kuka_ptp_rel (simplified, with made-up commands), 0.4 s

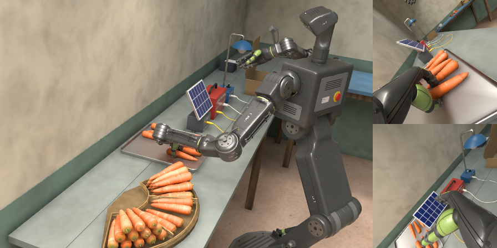R joints 82 33 -63 138 -133 91 -30, 416 10 388, 30 82 -49, 86 -45 -24, 96, tips 15 -12 123, 21 106 124, 4 106 125, -13 107 122, -28 104 102. L joints -9 51 14 80 106 -78 -88, 366 421 32, 15 -26 -95, -43 85 -30, 35, tips 15 -22 125, 24 -72 126, 6 -72 125, -10 -41 66, -21 -39 60. Torso joints 462. Base. Camera -881 1528 915, 67 -62 -41, -64 -76 9

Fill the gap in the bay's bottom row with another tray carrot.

L: PTP_REL {A1 0.31, A2 -0.24, A3 -0.42, A4 -0.45, A5 -0.24, A6 0.09, A7 -0.31}
L: GRIP(32.8)
L: SET_thumb({thumb_x 0.1, thumb_y -2.9, thumb_z 0.0})
L: SET_index({index_x 0.0, index_y 3.5, index_z 0.0})
L: SET_middle({middle_x 0.0, middle_y 2.2, middle_z -0.2})
